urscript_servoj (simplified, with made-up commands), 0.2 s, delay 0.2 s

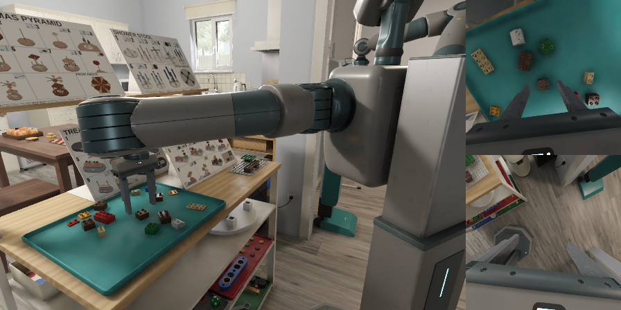R joints -16 130 21 118 125 -73 36, 460 -388 305, 0 0 -100, 0 -100 0, 128. L joints 88 95 -99 109 87 -80 -143, 394 621 51, 0 0 -100, -39 92 0, 74. Torso joints 682. Base. Camera -431 671 458, 87 -40 -30, -42 -91 -1
right: servoj([-0.2731, 2.2727, 0.3594, 2.0630, 2.1846, -1.2776, 0.6253])
right: rq_move(0)
left: servoj([1.5334, 1.6610, -1.7222, 1.8989, 1.5141, -1.3906, -2.4994])
left: rq_move(108)
set_torso([0.682])
set_base([0.000, 0.000, 0.0000])

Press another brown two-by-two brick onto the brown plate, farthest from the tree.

left: servoj([1.5137, 1.6549, -1.7394, 1.8961, 1.5005, -1.3561, -2.4978])
left: rq_move(166)
set_base([0.000, 0.000, -0.0004])
